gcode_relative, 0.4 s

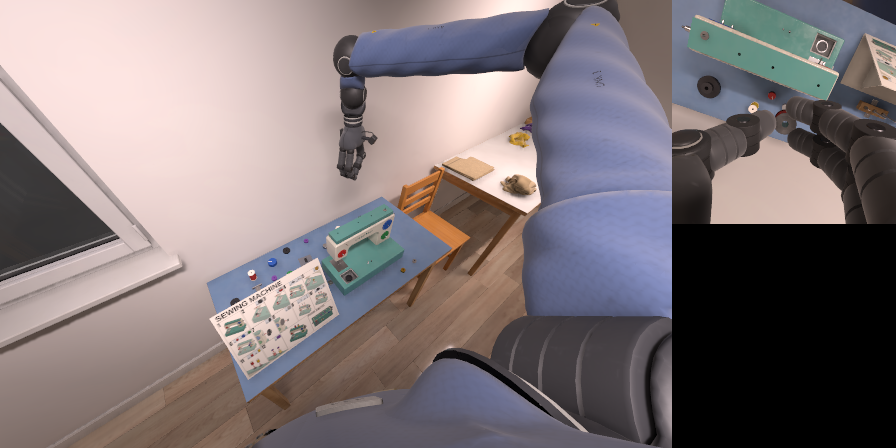R 798 -343 1283, -3 -3 -100, -54 84 -1, 9, tips 0 -19 176, 15 11 178, -15 14 178. Base. Head -20 45. Camera 135 -35 1745, 66 -24 -71, -34 -94 0

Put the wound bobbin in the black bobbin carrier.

G91 G1 X-107.5 Y4.3 Z-20.7 A-0.5 B-0.1 C-7.4 S0.0
